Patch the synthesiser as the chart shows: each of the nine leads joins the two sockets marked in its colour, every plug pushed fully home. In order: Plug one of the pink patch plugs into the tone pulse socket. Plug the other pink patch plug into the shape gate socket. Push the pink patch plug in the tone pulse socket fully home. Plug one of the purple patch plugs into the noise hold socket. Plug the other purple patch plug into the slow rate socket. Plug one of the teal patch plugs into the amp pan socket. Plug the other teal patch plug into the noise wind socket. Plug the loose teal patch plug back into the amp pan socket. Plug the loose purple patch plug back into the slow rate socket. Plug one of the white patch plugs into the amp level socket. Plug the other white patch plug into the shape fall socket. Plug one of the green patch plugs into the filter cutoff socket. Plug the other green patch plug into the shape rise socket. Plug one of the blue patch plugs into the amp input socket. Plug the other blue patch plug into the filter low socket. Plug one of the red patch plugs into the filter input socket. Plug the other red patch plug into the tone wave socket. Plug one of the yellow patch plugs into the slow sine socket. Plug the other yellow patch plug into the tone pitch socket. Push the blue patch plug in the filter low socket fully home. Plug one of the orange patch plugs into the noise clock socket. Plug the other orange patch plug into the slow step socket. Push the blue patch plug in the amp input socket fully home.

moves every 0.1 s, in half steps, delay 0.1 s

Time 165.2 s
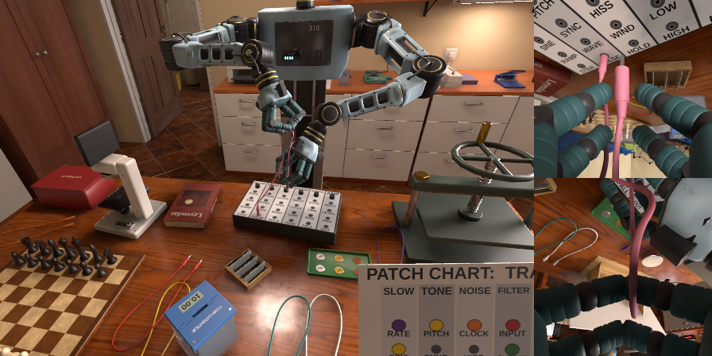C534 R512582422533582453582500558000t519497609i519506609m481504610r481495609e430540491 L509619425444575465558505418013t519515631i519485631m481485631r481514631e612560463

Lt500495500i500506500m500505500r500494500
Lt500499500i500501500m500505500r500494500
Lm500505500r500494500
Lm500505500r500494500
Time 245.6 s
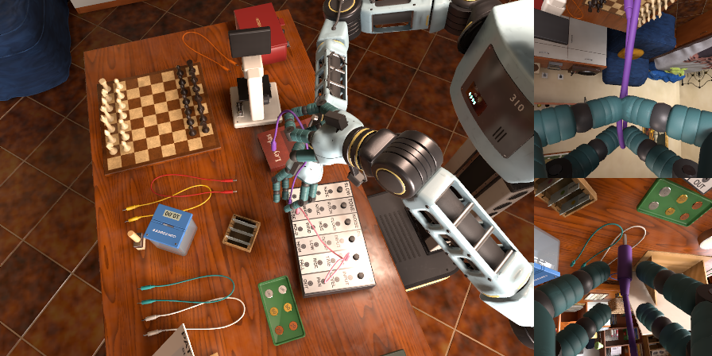C564 R505712341459576449570490429016t519484631i519517631m481518631r481483631e540666445 L507635345439550562429500430000t519504610i519494610m481493629r481506629e597638268

Rt500505500i500495500m500496500r500505500
Rt500505500i500495500m500496500
Rt500501500i500500499m500496500r500504500
Rt500500499i500500499m500496500r500505500
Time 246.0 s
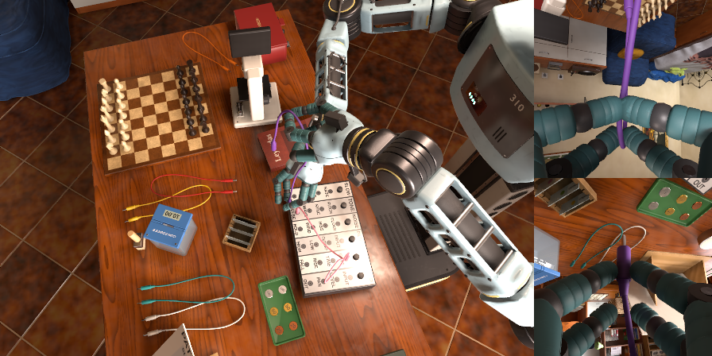C564 R505712341459576449570490429007t519489632i519513632m481513631r481488631e540666445 L507635345439550562429500430000t519504610i519494610m481493629r481506629e597638268

R503502501m500496500 L504502502
R506506499501496502500m500496500r500505500 L507508500
R517522497504488502500m500496500 L517528497
R528542492508476505500m500496500 L528552492
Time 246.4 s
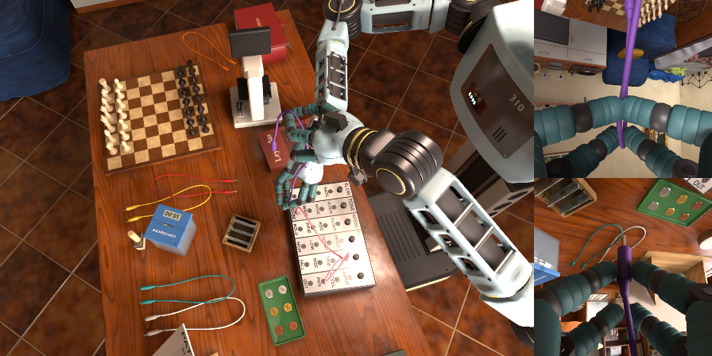C564 R505713341459576449570490429009t519489631i519513631m481509631r481493631e540666445 L508635345439550562429500430000t519504610i519494610m481493629r481506629e597638268

R538560489511468507500t500509496i500486494m500487493r500513493 L538574489
R543572485514462508500t500516493i500476488m500477487r500523486 L543588485
R538580486514468508500t500512494i500481491m500482489r500519489 L538594489
R530584491510474505500t500512495i500481491m500482490r500519489 L528596492e531534478
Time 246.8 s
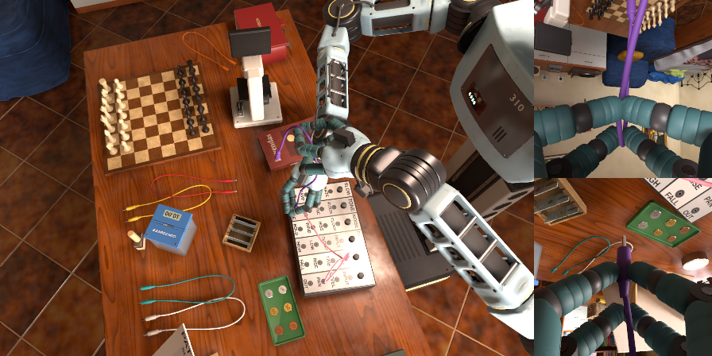C564 R510721339465577447581496441004t519490630i519511630m481506630r481495631e541668444 L512646343439549562429500429000t519504610i519494610m481493629r481506629e602643263

R518590496t500512494m500481489 L518598498e523532484
R510592501i500480490r500520488 L510596501
R507586503t500514493i500477488m500478487r500523486 L506588501
R505576504t500517492i500474485m500475484r500526483 L504576502
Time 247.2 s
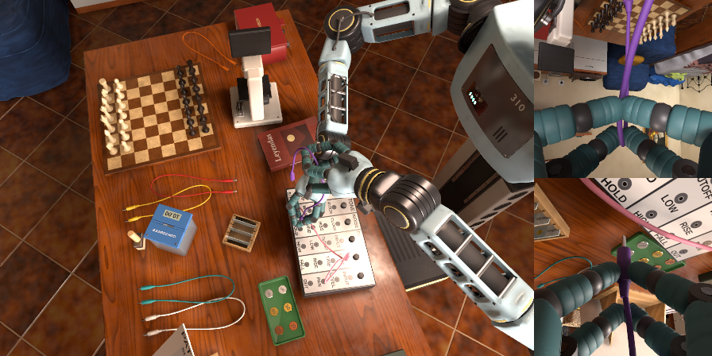C564 R514736338469579447587501450004t519491630i519511630m481506630r481495630e542674440 L516662342439550562429500429000t519504610i519494610m481493629r481506629e607649260

R503556505t500519490i500470482m500471480r500530479 L503556501
R503538505t500522487i500467478m500468476r500533475 L503538501
R502520503 L503520501
L502508503
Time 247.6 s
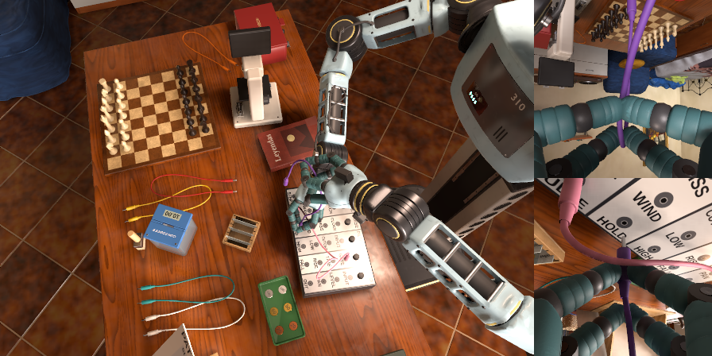C564 R514747338469579447587501451003t519492630i519510630m481505630r481496630e544679439 L516674342439550562429501430000t519504610i519494610m481493629r481506629e608653259

Rt500515492i500476484m500471480r500530479 L502502503
Rt500517490i500472481m500468476r500533475
Rt500498503i500501503m500497501r500503501
hold
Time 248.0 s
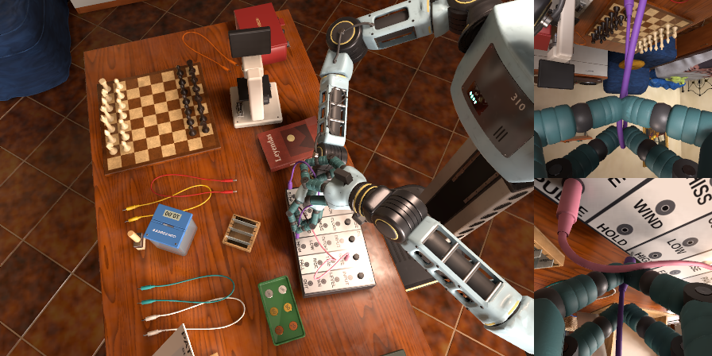C564 R514749338469579447587501450000t519496628i519505628m481505630r481496630e544679438 L516675342439550562429500430000t519504610i519494610m481493629r481506629e609654260

Rt500500502i500500502r500504500
Rt500503501i500496501m500493499
Rt500504500i500495500r500506498
Rt500505500i500494499 L502498503
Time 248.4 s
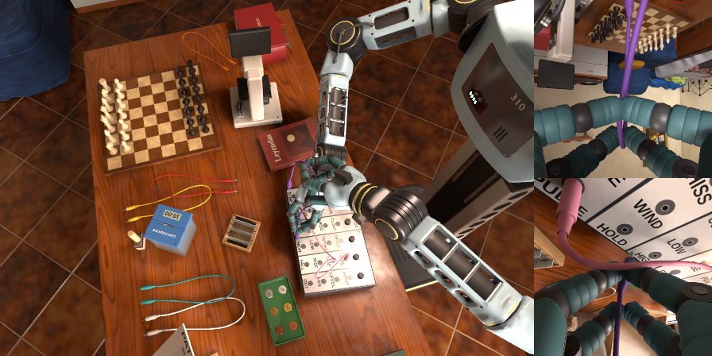C564 R514749338469579447587501450000t519494632i519507632m481507633r481494633e544679438 L516675342439550562429500430000t519504610i519494610m481493629r481506629e608654260

Rt500506497i500491496m500489495r500511495
Rt500517491i500474485m500472484r500528484
Rt500526483i500462471m500460469r500540469
Rt500528480i500458465m500457463r500543463
Rr500543463
Ri500459466m500458464
Rt500516489i500469478m500469476r500532476
Rt500493499i500497495m500498494r500502494
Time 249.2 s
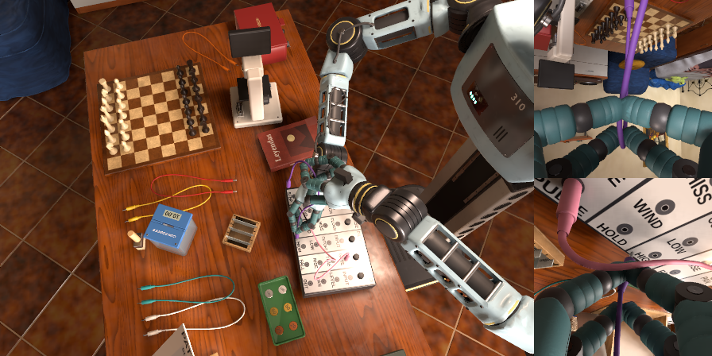C564 R514748338469579447587501450000t519497630i519506632m481505633r481495633e544679438 L516675342439550562429500430000t519504610i519494610m481493629r481506629e608654260

Rt500477501i500522499m500523499r500477499
Rt500477501i500527500m500527499r500473499
Rt500479501
hold
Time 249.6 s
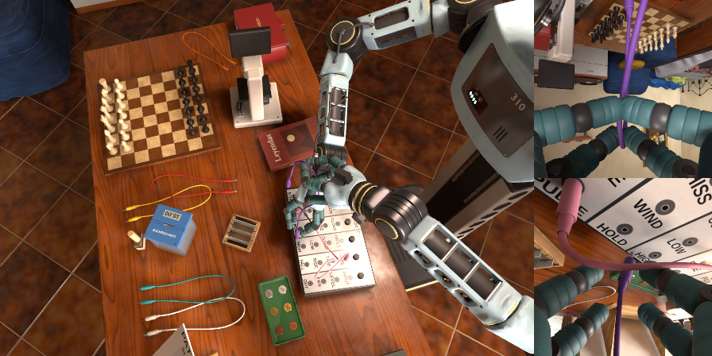C564 R514749338469579447587501450032t519475631i519524631m481524631r481476631e544679438 L516675342439550562429500430000t519504610i519494610m481493629r481506629e608654260

Rm500505500
hold
hold
hold
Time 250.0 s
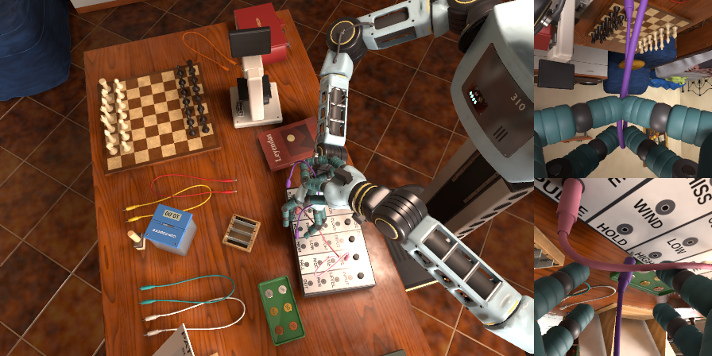C564 R514748338469579447587501450048t519468631i519532631m481532631r481468631e544679439 L516675342439550562429500430000t519504610i519494610m481493629r481506629e608654260

R502496503 L503496501
R503492505 L503492501
R508478514 L503476501
R514464522 L504460502
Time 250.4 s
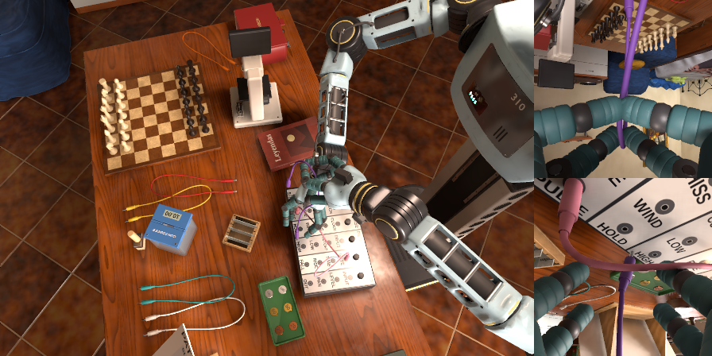C564 R515748339469579447587501450048t519468631i519532631m481532631r481468631e544679439 L516674342439550562429501430000t519504610i519494610m481493629r481506629e608654260

R519450531 L502442503
R521440534500502500500 L500434504
R518432536498508501500 L493424504
R515424535498514501500 L487416506
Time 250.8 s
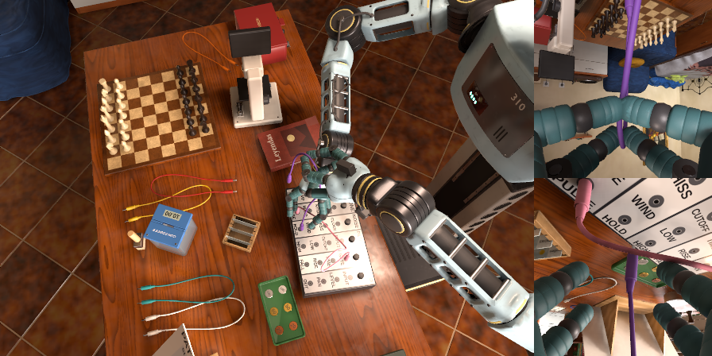C564 R517740343468579447586501450048t519468631i519532631m481532631r481468631e544676445 L516665342439550562429500430000t519504610i519494610m481493629r481506629e608651260

R509416534498520501500 L480408510
R507412534498524501500 L476404510
R507410534496526500500 L472402512
R507410534497528502500 L472404512
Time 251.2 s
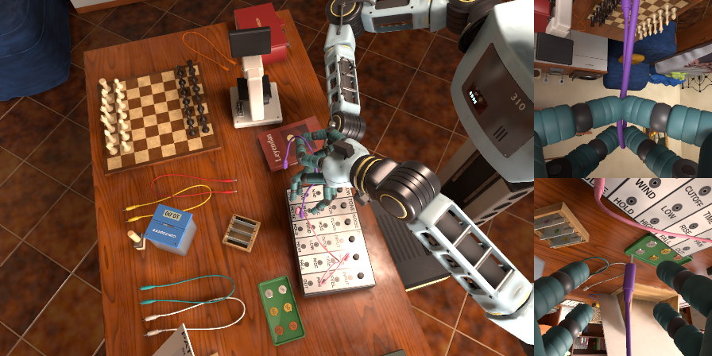C564 R519726349462578450580501440048t519468631i519532631m481532631r481468631e544672451 L512650343439550562429501430000t519504610i519494610m481493629r481506629e603646263

R506422529497524502500 L477414512
R505438523498520501500 L483432510
R504460514498512501500 L490456506499500503500
hold
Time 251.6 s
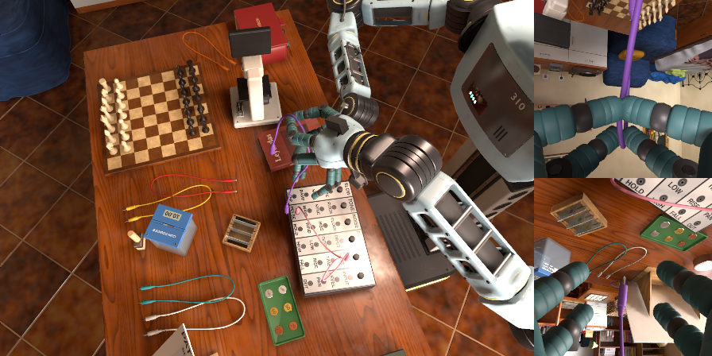C564 R519713354455576454571500430048t519468631i519532631m481532631r481468631e544668455 L508636345439550562429501430000t519504610i519494610m481493629r481506629e597640267

hold
hold
hold
hold
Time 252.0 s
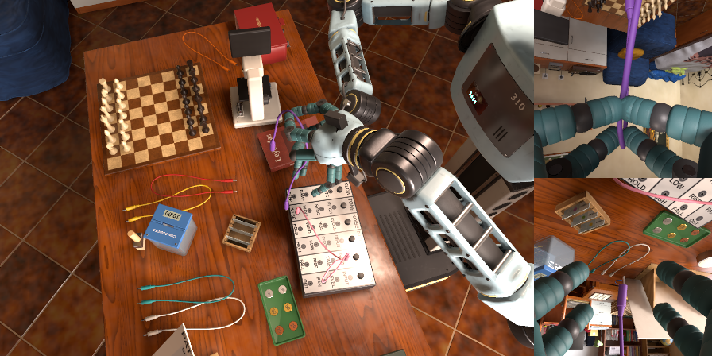C564 R519712354454576455570500429048t519468631i519532631m481532631r481468631e544667456 L507635345439550562429500430000t519504610i519494610m481493629r481506629e596639269

hold
hold
hold
hold
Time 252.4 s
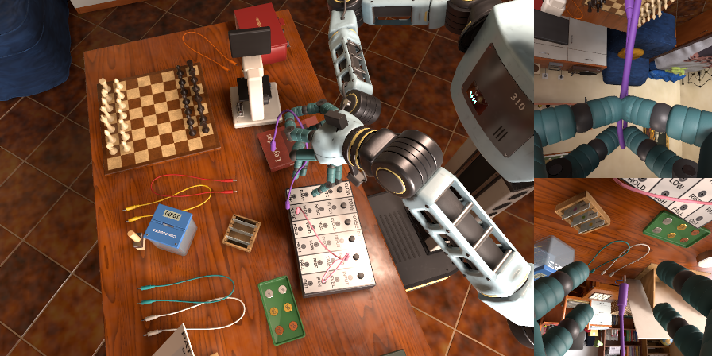C564 R519712354454576455570500429048t519468631i519532631m481532631r481468631e544667456 L507635345439550562429500430000t519504610i519494610m481493629r481506629e596639268

hold
hold
hold
hold
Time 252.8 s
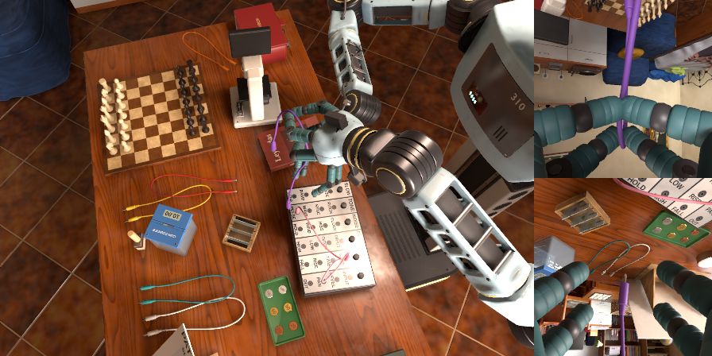C564 R519712354454576455570500429048t519468631i519532631m481532631r481468631e544667456 L507635345439550562429500430000t519504610i519494610m481493629r481506629e596639268

hold
hold
R482500485492502495500t500508500i500495500m500495500r500508500
R462500469486502492500t500510500r500510500e494498483
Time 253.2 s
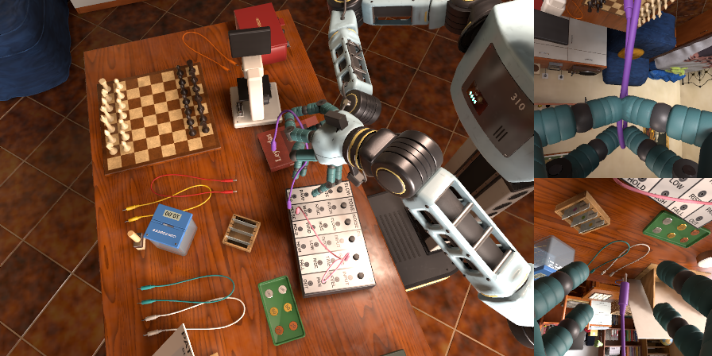C564 R519712354454576455570500429048t519468631i519532631m481532631r481468631e544667456 L507635345439550562429500430000t519504610i519494610m481493629r481506629e596639268

R450500458485502491500t500505500i500495500m500495500r500505500
R448498454489500493500t500504500i500495500m500495500r500505500
R451498455i500495500m500495500
R457498456494500499500t500503499i500496499m500496499r500504499
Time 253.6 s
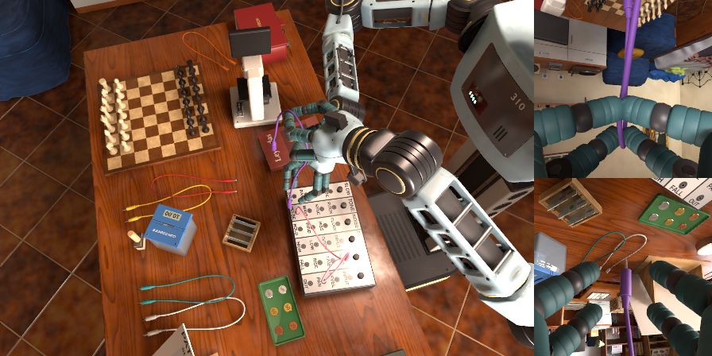C564 R511712347458575450569491429033t519476631i519526631m481526631r481476631e542667452 L507635345439550562429500430000t519504610i519494610m481493629r481506629e596639268

R464498464t500511497i500483495m500483495r500516495
R473498472498500501500t500504499i500494499m500494499r500505499
R485498483t500497501i500501501m500501501r500497501
hold
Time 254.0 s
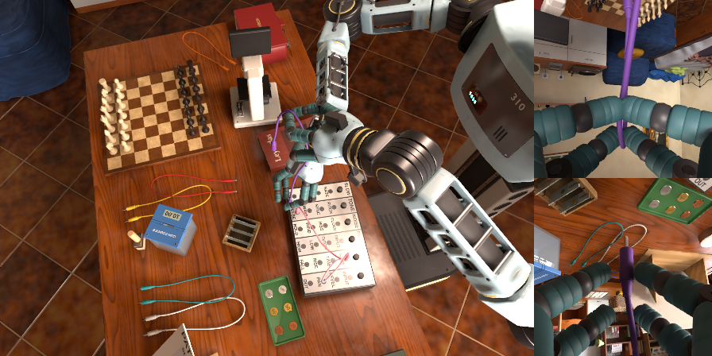C564 R505712341458575449569490429016t519483629i519516629m481516629r481485629e541667446 L507635345439550562429500430000t519504610i519494610m481493629r481506629e596639268

Rt500496501
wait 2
R504498502
R508498505
hold
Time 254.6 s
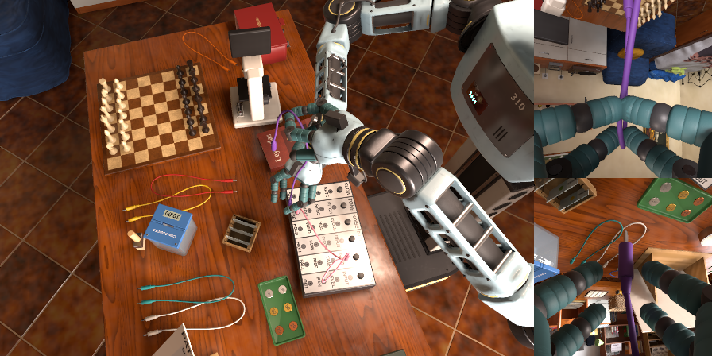C564 R504712340458575448570490429027t519478631i519521631m481521631r481478631e541667444 L507635345439550562429500430000t519504610i519494610m481493629r481506629e596639268

hold
hold
hold
R503500501t500505500i500495500m500495500r500504500
R506500501
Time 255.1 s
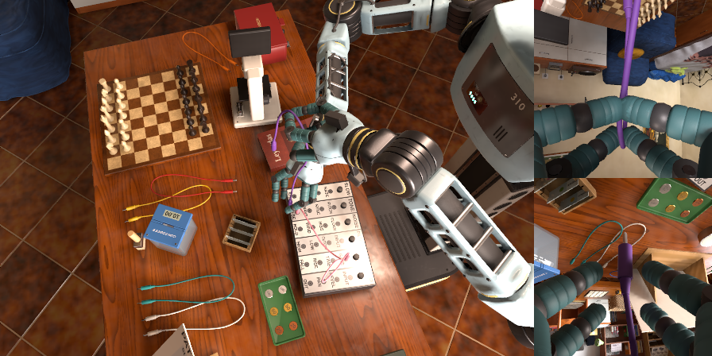C564 R505712341458575448570490429027t519478631i519521631m481521631r481478631e541667445 L507635345439550562429500430000t519504610i519494610m481493629r481506629e596639268

Rt500505500i500495500m500495500r500504500
Rt500505500i500495500m500495500r500504500
Rt500505500i500495500m500495500r500504500
Rt500505500i500495500m500495500r500504500
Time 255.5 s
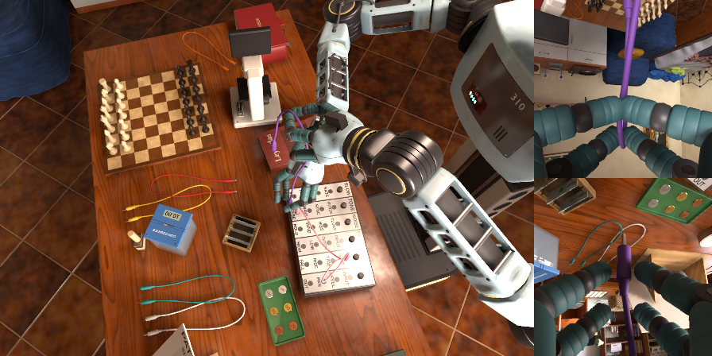C564 R505712341458575448570490429014t519485631i519515631m481515631r481483631e541667445 L507635345439550562429500430000t519504610i519494610m481493629r481506629e596639268

Rt500505500i500495500m500495500r500504500
Rt500505500i500495500m500495500r500504500
Rt500499500i500500499m500495500r500504500
Ri500500499m500495500r500504500
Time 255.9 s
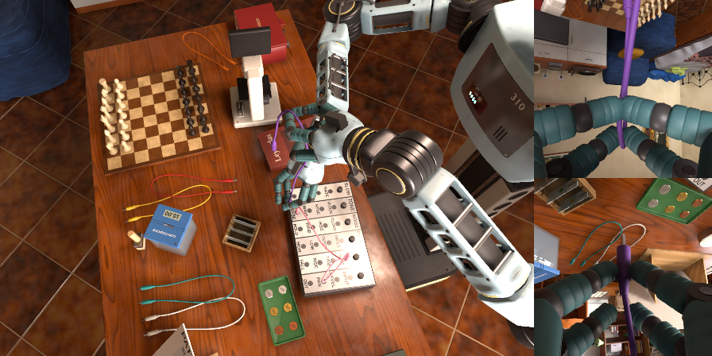C564 R505712341458575448570490429007t519489632i519513632m481509631r481488631e541667445 L507635345439550562429500430000t519504610i519494610m481493629r481506629e596639268

R503500501m500495500r500504500 L503500501
R506506499501496502500r500504500 L507506500
R517522497504488502500r500504500 L517528497
R526540493508478505500t500501500r500503500 L526552493e526516477
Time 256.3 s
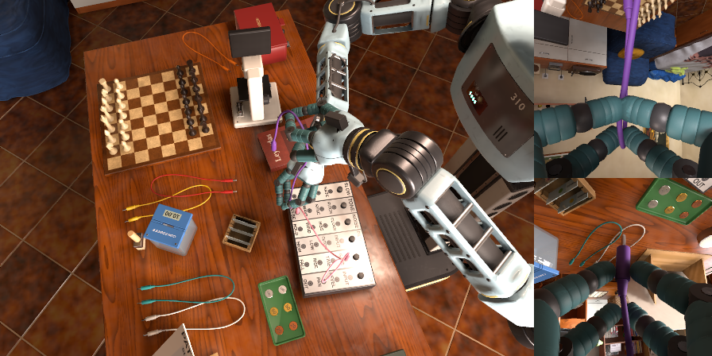C564 R506713341458575448570491430009t519487631i519513631m481505632r481491631e541668445 L508636345439550562429500430000t519504610i519494610m481493629r481506629e597639268

R538560489511468507500t500511495i500484493m500483491r500516492 L536574490e538530467
R541572486514464508500t500522489i500469482m500469479r500530480 L542588488e541532468
R538580489513468506500t500527483i500461472m500461467r500538469 L539596490e537538472
R531586493509476504500r500537470 L529598494
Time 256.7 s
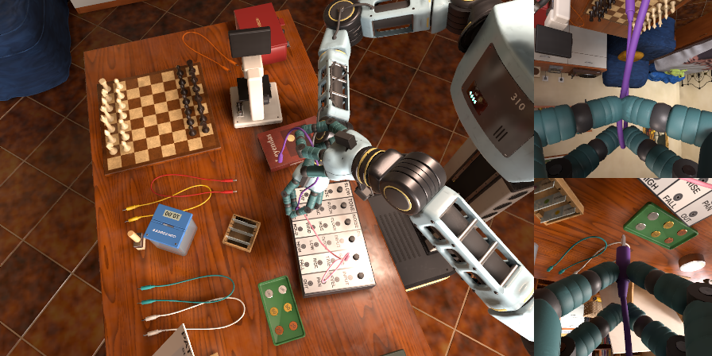C564 R511723339465577446582498443003t519490630i519510630m481504631r481494631e541670444 L513648343439549562429499430000t519504610i519494610m481493629r481506629e602643263

R517590497504486502500t500525485 L517598497
R509592499t500520488i500469476 L510596501
R507586503 L506586501
R505576504t500498504i500501503m500497501r500503501 L504576502
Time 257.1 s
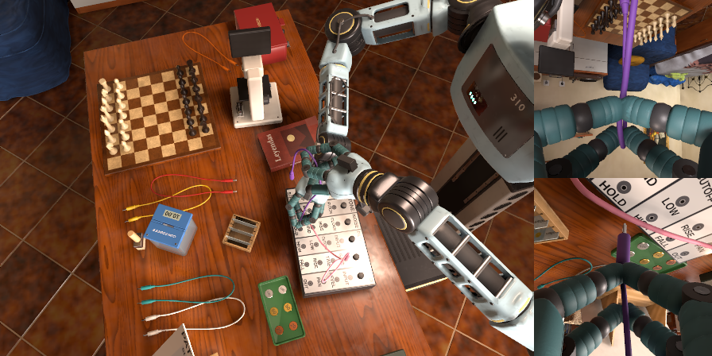C564 R514738338468578446586500450000t519495628i519505628m481503631r481494630e543676441 L516665342439549562429500430000t519504610i519494610m481493629r481506629e607649260

R505556504 L504556502499500498500
R503538505t500500502i500500502m500498500r500503500 L504538502
R503520505t500505500i500496500m500495498r500508499 L501520502
Ri500494500m500495498 L501508502
